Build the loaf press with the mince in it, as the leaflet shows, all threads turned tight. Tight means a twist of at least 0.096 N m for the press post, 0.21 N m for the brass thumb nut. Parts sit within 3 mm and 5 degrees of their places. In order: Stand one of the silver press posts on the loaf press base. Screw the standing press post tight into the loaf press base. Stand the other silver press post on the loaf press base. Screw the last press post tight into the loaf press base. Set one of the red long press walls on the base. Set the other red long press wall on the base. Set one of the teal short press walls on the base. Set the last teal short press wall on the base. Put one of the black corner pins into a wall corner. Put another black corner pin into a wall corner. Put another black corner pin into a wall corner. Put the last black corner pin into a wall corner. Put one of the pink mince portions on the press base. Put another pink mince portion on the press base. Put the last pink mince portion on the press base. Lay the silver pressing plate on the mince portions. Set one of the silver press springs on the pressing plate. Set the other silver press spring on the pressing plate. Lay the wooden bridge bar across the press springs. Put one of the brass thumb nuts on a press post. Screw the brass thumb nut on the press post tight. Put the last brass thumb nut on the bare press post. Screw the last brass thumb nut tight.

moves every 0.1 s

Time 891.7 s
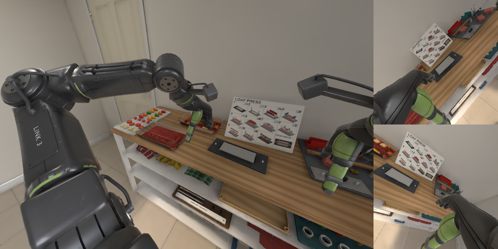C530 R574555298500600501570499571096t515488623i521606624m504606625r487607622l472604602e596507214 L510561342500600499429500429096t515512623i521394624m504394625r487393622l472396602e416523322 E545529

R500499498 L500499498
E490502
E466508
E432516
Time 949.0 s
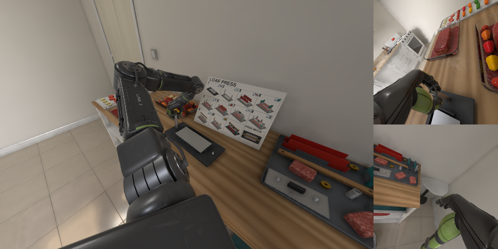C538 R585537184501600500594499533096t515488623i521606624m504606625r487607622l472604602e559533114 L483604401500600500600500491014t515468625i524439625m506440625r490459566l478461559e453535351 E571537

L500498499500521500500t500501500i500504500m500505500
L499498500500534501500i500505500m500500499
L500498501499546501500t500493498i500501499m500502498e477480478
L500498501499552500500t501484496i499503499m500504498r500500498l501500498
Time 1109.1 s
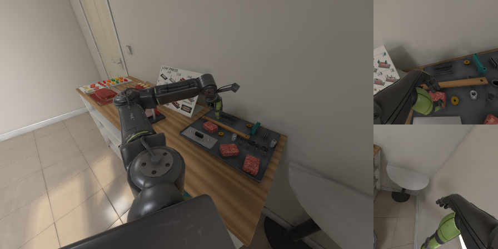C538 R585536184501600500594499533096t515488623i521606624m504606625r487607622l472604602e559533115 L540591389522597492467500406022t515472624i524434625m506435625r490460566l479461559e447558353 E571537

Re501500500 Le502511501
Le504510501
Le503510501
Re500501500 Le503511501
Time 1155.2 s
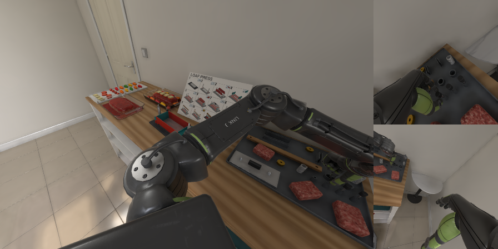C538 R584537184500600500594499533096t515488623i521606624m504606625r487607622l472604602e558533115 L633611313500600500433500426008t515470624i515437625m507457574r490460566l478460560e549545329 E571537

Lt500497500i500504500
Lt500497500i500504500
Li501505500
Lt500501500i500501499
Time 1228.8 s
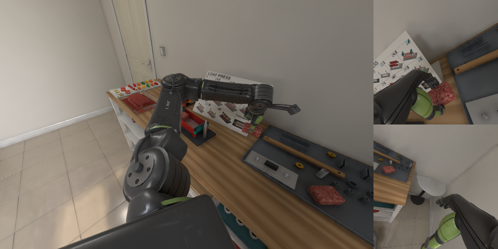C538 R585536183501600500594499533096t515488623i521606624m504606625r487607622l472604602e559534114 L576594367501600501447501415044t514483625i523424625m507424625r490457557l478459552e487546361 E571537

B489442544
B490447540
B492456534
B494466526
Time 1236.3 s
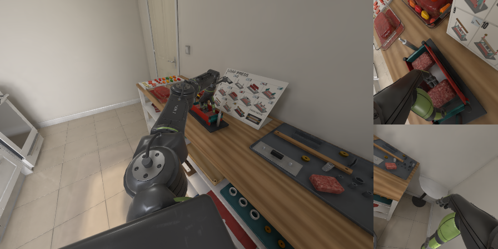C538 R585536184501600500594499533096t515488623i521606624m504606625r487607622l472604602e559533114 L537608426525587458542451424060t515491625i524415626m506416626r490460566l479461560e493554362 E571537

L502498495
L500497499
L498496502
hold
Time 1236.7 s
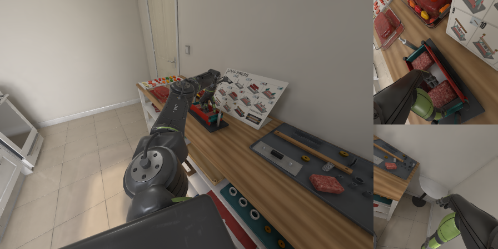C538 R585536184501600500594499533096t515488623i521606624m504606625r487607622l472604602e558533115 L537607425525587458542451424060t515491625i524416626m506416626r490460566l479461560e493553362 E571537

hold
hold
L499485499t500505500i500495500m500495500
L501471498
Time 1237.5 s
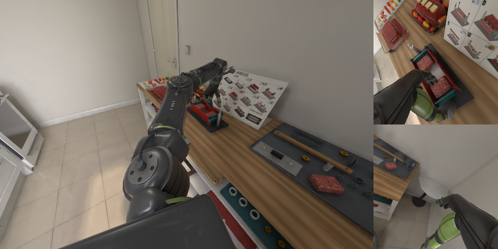C538 R585536184501600500594499533096t515488623i521606624m504606625r487607622l472604602e559533114 L542594421522588459541453421070t515496625i524411626m506411626r490460566l479461560e491547362 E571537

L540494452505508502500
L542497451505509502500e506493499
L543499450505509502500
L543501449506508502500
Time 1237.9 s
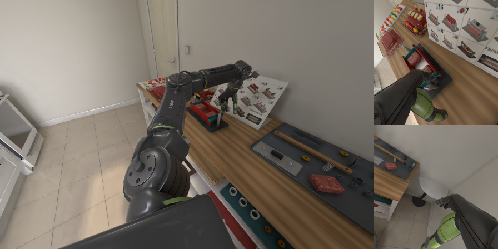C538 R585536184501600500594499533096t515488623i521606624m504606625r487607622l472604602e558533115 L561592398513593465531463412070t515496625i524411626m506411626r490460566l479461560e492545361 E571537

L542503450506508502500
L542503450505509501500e528493494
L542504451505509501500e532491491
L541505451506508501500e537490488
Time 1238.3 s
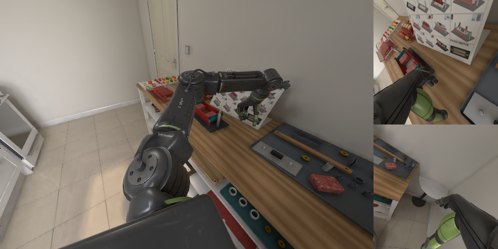C538 R585536184501600500594499533096t515488623i521606624m504606625r487607622l472604602e558533115 L579594377507596473521472406070t515496625i524411626m506411626r490460566l479461560e504542359 E571537

L541506450506508501500
L541506451505508500500
L541506450506509500500
L540506451506509500500e543497475
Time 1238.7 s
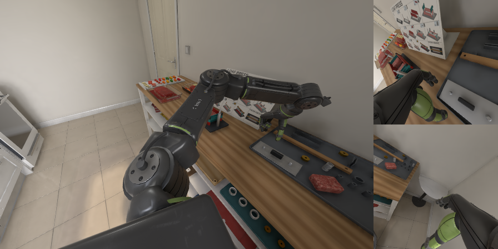C538 R585536184500600500594499533096t515488623i521606624m504606625r487607622l472604602e558533115 L597597357502598481509481402070t515496625i524411626m506411626r490460566l479461560e521540352 E571537

L540507451506509500500e543497471
L540508451506508500500e543501467
L540508451506508500500e542504463
L539509452506508499500e540507460
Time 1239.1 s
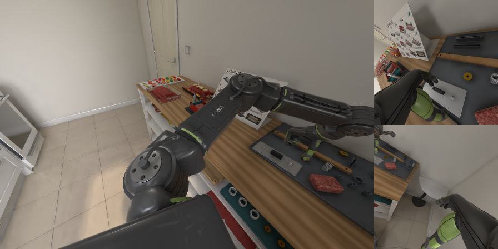C538 R585536184501600500594499533096t515488623i521606624m504606625r487607622l472604602e558533115 L614601336499600490497490401070t515496625i524411626m506411626r490460566l479461560e540541337 E571537

L538509453506508499500e538509456
L537510455506508499500e533511454
L529510464505506499500
L520509475503505499500
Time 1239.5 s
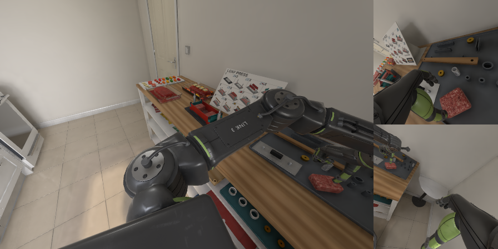C538 R584537184500600500594499533096t515488623i521606624m504606625r487607622l472604602e558533115 L630606318499600499486499401070t515496625i524411626m506411626r490460566l479461560e554545319 E571537

L509505488
L502502497
L499499501500500499500
hold
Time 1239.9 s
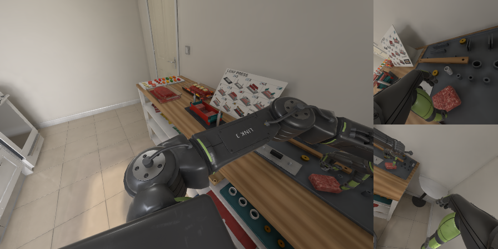C538 R584536185500600500594499533096t515488623i521606624m504606625r487607622l472604602e558533115 L633608314500600500484500401070t515496625i524411626m506411626r490460566l479461560e557547315 E571537

L498500500
L495507499
L493515499500501500500t500497500i500503500m500505500
L495519500
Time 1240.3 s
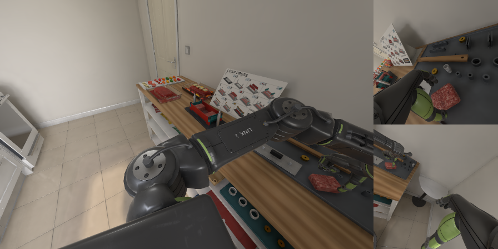C538 R584536184500600500594499533096t515488623i521606624m504606625r487607622l472604602e558533115 L631611314500600500483500401069t515495625i524412626m506412626r490460566l479461560e556548317 E571537

L497519501500501500500i500504500m500505500
L498512500t500497500i500504500m500505500
Li500504500m500505500
Li500504500m500505500
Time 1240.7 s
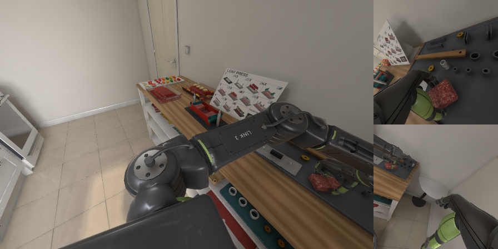C538 R584536184500600500594500533096t515488623i521606624m504606625r487607622l472604602e558533115 L631617314500600500482500402059t515492625i524417626m506418626r490460566l479461560e556551317 E571537

Lt500497500i500505500m500500499
Li500505500
Lt500497500i500505500m500498500
Lt500500499i500501499m500501500
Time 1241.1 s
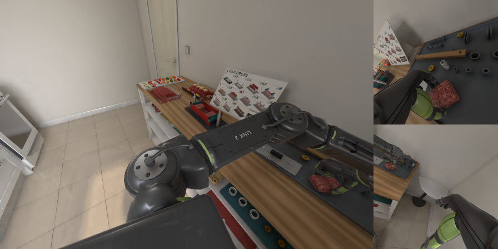C538 R584536184500600500594499533096t515488623i521606624m504606625r487607622l472604602e558533115 L631617314500600500482500402055t515490625i524421626m506419625r490460566l479461560e556551317 E571537

Lt500496499i499502499m500503500r500500499l500499499
Lt500493499i499503499m500504499r500500497l501500497
Lt500492500i499505500m500505500
Lr500500497l501500497
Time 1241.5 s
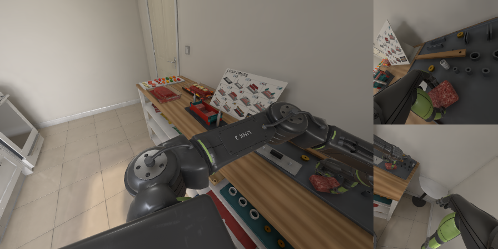C538 R584536184500600500594499533096t515488623i521606624m504606625r487607622l472604602e558533115 L631617314500600500482500402051t515488624i523422625m506422625r490460563l479461557e556551317 E571537

Lt501493500i500506500m500504500r500500497l500500497
hold
Lr500500497l500500498
L499499502
L498499503
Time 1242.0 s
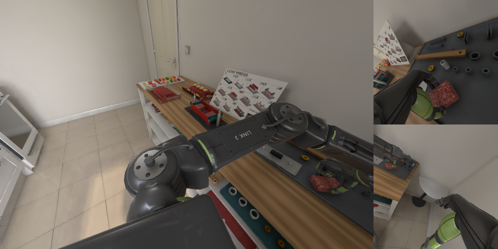C538 R584536184500600500594499533096t515488623i521606624m504606625r487607622l472604602e558533115 L631617314500600500482500402049t515488624i524424625m506424625r491460560l479461554e556551317 E571537

Lt501491499i500505499m500503499r499499498l500499499
hold
hold
L499490500m500503500r500499499l500499499
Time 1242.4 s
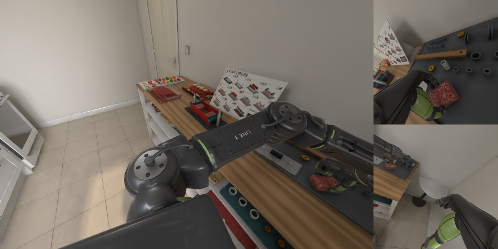C538 R584536184500600500594499533096t515488623i521606624m504606625r487607622l472604602e558533115 L631617314500600500482500402047t515486624i524424625m506424625r490459558l478460553e556551318 E571537

L497480502
L491471510500498499500e493480509
L483467520500497499500
L475469530500495500500
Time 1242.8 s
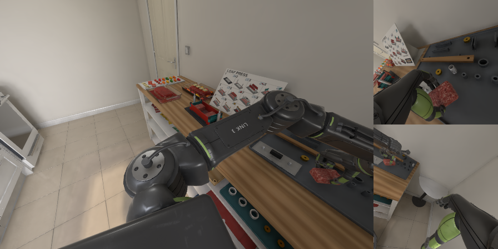C538 R584537184500600500594499533096t515488623i521606624m504606625r487607622l472604602e558533115 L627607318501600501485501401046t515486624i524425625m506425625r490459558l478459552e552544322 E571537

L471475535500494500500
L468479539500494500500
L467481539500494501500e471487529
L468483539500494501500e471488526
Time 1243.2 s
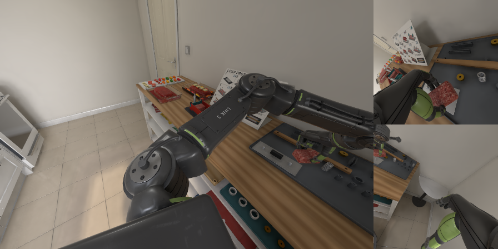C538 R584536184500600500594500533096t515488623i521606624m504606625r487607622l472604602e558533115 L614597334501600501493501400045t515485624i524425625m506425625r490459558l478459552e541538335 E571537

L468485539500494500500t500493500i499505500m500504499r500499500e470491525
L467486540500494500500e468494525
L466487540500494500500e468496523
L466486540500494500500e468497521
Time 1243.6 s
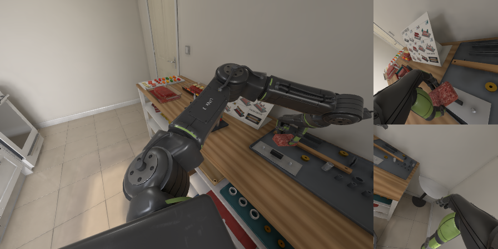C538 R584536184500600500594500533096t515488623i521606624m504606625r487607622l472604602e558533115 L602592349501600501501501400045t515485624i524426626m506426625r490458558l478459552e527535346 E571537

L466488539500494501500e469498518
L467488539500494501500
L467489540500493500500
L466490540500493500500
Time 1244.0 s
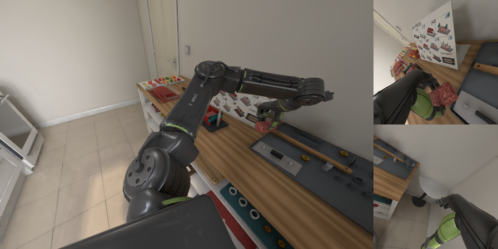C538 R585536184500600500594499533096t515488623i521606624m504606625r487607622l472604602e558533115 L588587366500600500510500401044t515485625i524426626m507426625r490458558l478459552e513535354 E571537

L466490540500494500500
L467490539500494500500e472502509
L467491539501494500500e473501507
L466492539501493500500
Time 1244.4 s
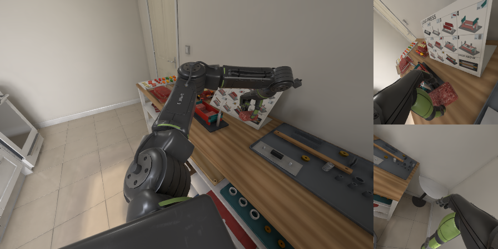C538 R585536184500600500594499533096t515488623i521606624m504606625r487607622l472604602e558533115 L573583385501600500521500402044t515485625i524426626m507426625r490458558l478459552e500536358 E571537

L466493539500493501500
L466493540500494501500
L466494540501494500500
L466495540501494500500
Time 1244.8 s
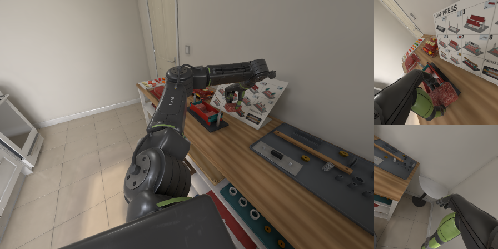C538 R585536184500600500594499533096t515488623i521606624m504606625r487607622l472604602e558533115 L558581403500600500530500405044t515485625i524426626m507426625r490458558l478459552e491540360 E571537

L466496539501494500500e485504502
L466498539501493500500e488503501
L466500539501493500500e490504501
L466503538500494500500
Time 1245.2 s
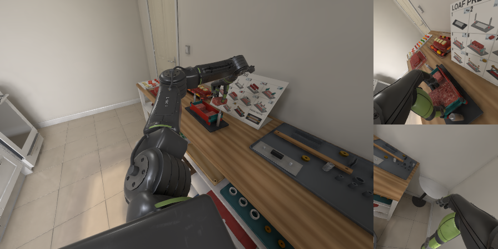C538 R585536184501600500594499533096t515488623i521606624m504606625r487607622l472604602e558533115 L544581420500600500539500408044t515485625i524426626m507426625r490458558l478459552e486542361 E571537

L467508537500494500500
L470517535501494501500
L475524529501495501500
L484528517
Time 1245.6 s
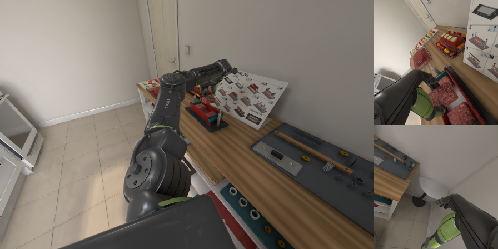C538 R585536184501600500594499533096t515488623i521606624m504606625r487607622l472604602e559533114 L531589435500600500547500412044t515485625i524426626m507426625r490458558l478459552e486546361 E571537

L493527507501499500500
L499515500
L500504498
hold
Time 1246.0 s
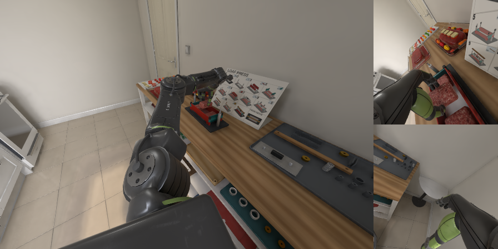C538 R585536184501600500594499533096t515488623i521606624m504606625r487607622l472604602e558533114 L529597437500600500548500412044t515485625i524426626m507426625r490458558l478459552e485549362 E571537

hold
hold
hold
L501497498
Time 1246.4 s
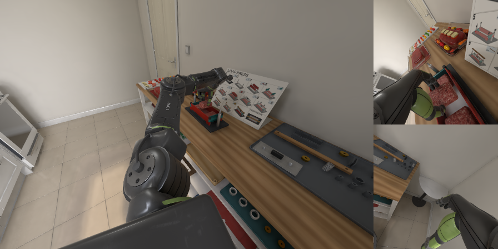C538 R585536184501600500594499533096t515488623i521606624m504606625r487607622l472604602e558533114 L529597437500600500548500412044t515485625i524426626m507426625r490458558l478459552e485549362 E571537

L502497497
hold
hold
hold
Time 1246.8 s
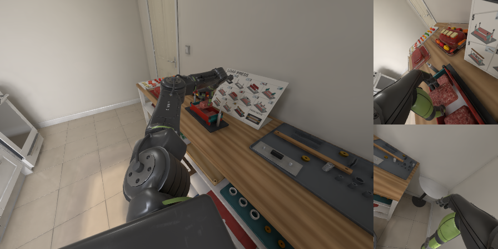C538 R585536184501600500594499533096t515488623i521606624m504606625r487607622l472604602e558533114 L530597437500600500548500412044t515485625i524426626m507426625r490458558l478459552e485549362 E571537

L506500488501499499500
L512503476502498498500
L515504472
L514504474
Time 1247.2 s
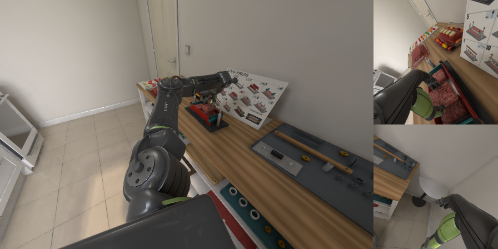C538 R585536184501600500594499533096t515488623i521606624m504606625r487607622l472604602e559533114 L535599428501600502549501413044t515485625i524426626m507426625r490458558l478459552e483550362 E571537

L509502484
hold
hold
L499498499
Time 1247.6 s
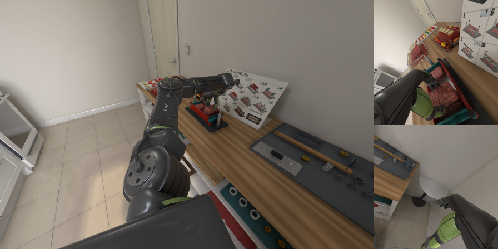C538 R585536184501600500594499533096t515488623i521606624m504606625r487607622l472604602e558533114 L536600426501600502549501413044t515485625i524426626m507426625r490458558l478459552e482550362 E571537

hold
L499500499
L499503499
L499506499
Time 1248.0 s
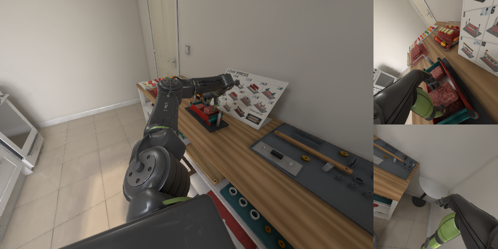C538 R585536184501600500594499533096t515488623i521606624m504606625r487607622l472604602e558533114 L536601426501600502549501413044t515485625i524426626m507426625r490458558l478459552e482550362 E571537

L500506499
L500504499
L500503499
L500501499501500500500
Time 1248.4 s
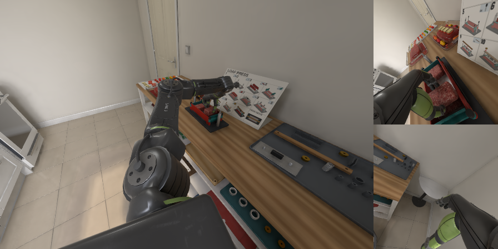C538 R585536184501600500594499533096t515488623i521606624m504606625r487607622l472604602e559533115 L536603426501600502549501413044t515485625i524426626m507426625r490458558l478459552e483551362 E571537

L499501499
L499501499
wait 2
Lt500496500i500502500m500502500
Lt500499500i500500501m500500501
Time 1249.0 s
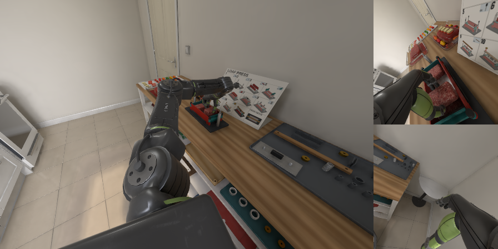C538 R585536184501600500594499533096t515488623i521606624m504606625r487607622l472604602e558533115 L536604426501600503549502413045t515485625i524425626m507426625r490458558l478459552e482551362 E571537

Lt500502500i500498500m500498500
Lt500504500i500496500m500496500
Lt500509500i500489499m500489499r500500502l500500502
Lr500500503
Lt500503500i500494500m500494500r500500504l501502505
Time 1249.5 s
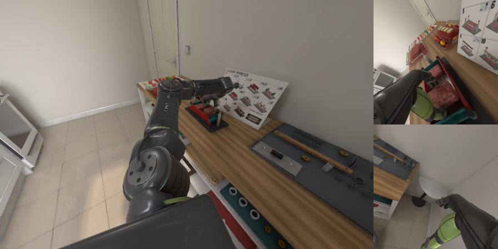C538 R585536184501600500594499533096t515488623i521606624m504606625r487607622l472604602e558533114 L536604426501600503549502413062t515493625i524416626m507416625r490458559l478459554e482551362 E571537

Lt500499500i500499500r500500503
L500495499l500500503
L500489499r500500502l500500502
L500484499l500500502
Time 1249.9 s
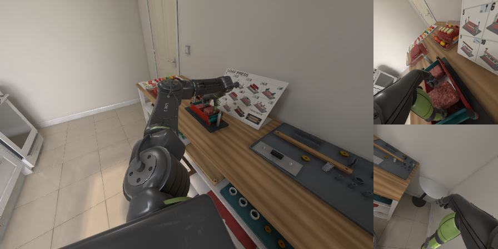C538 R585536184501600500594499533096t515488623i521606624m504606625r487607622l472604602e558533114 L536602426501600503549502413062t515492625i524415626m507415625r490458563l478460558e482551362 E571537

L500482499r500500502
L499483502t500489500i500511500m500512500r500502503
L496487506
L492492511t500490500i500512500m500512500
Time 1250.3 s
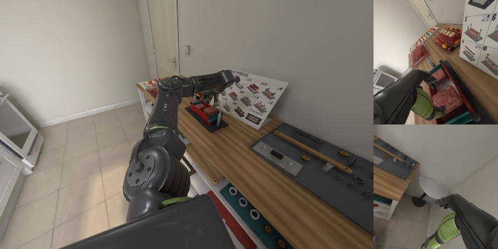C538 R585536184501600500594499533096t515488623i521606624m504606625r487607622l472604602e558533115 L536596428501600503549502413046t515485625i524423626m507424625r490460566l478461559e482550362 E571537

L490497516499500501500t500490500i500513500m500512500
L487501521t500490500i500512500m500511500
L486504525t500489500i500506500m500506500
L484507527500500500500t500495500i500503500m500504500
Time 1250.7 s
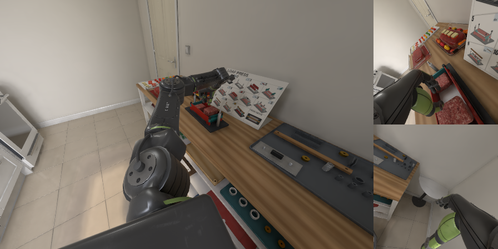C538 R585536184501600500594499533096t515488623i521606624m504606625r487607622l472604602e558533114 L531596436501600501549501413022t515473625i524436626m507436626r490460566l479461559e485550362 E571537

L483509527499501501500t500499500i500502500m500501500
L485509524t500496498i500504499m500504499r500500499l500500499
L487508520t500498500i500501500m500501500r499500500l500500501
L491508515t500498500r499500500
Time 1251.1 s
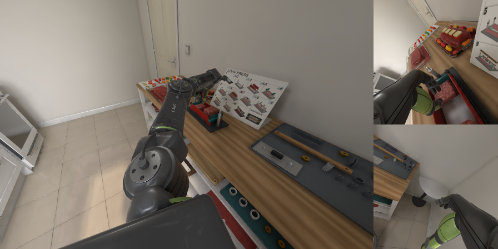C538 R585536184501600500594499533096t515488623i521606624m504606625r487607622l472604602e558533114 L524601447500600500548500412015t515469624i524439625m507439625r490460566l478461559e492552362 E571537

L493508510m500499500r500500501
L496506505l501500500
hold
L500499499r500500499
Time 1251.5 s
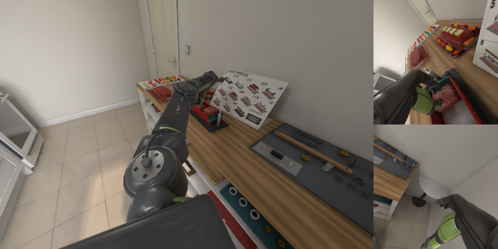C538 R585536184501600500594499533096t515488623i521606624m504606625r487607622l472604602e558533114 L522605450500600500548500412016t515469625i524438626m507438625r490460567l479461560e495554362 E571537

hold
hold
L500504499
L500509499
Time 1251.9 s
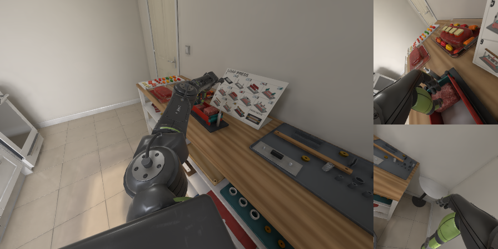C538 R585536184501600500594499533096t515488623i521606624m504606625r487607622l472604602e558533114 L522605451500600500548500412016t515469625i524438626m507438625r490460566l479461560e495554362 E571537

L500509499
L499507499
L499505499500500500500
L500503498
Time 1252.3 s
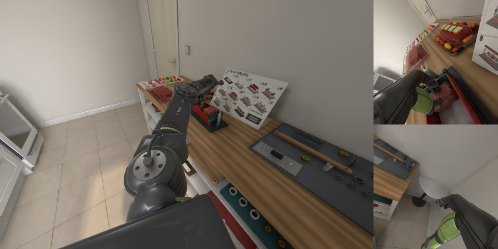C538 R585536184501600500594499533096t515488623i521606624m504606625r487607622l472604602e559533115 L522609451500600500548500412015t515468624i524438626m507438625r490460566l479461560e495556362 E571537

hold
hold
Lt500502500
hold
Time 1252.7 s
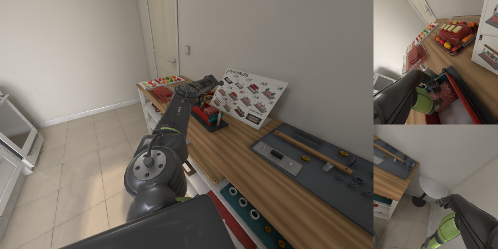C538 R585536184501600500594499533096t515488623i521606624m504606625r487607622l472604602e559533115 L523610451500600500548500412015t515468624i524438626m507438625r490460566l479461560e495556362 E571537

L499500499
L499500499
hold
L499501499i500499499
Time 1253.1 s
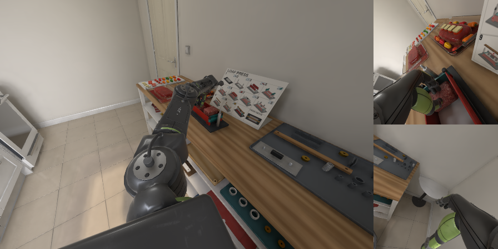C538 R585536184501600500594499533096t515488623i521606624m504606625r487607622l472604602e558533115 L522610451500600500548500412015t515468624i524438626m507438625r490460566l479461560e495556362 E571537

Lt499502501
hold
hold
L501500499
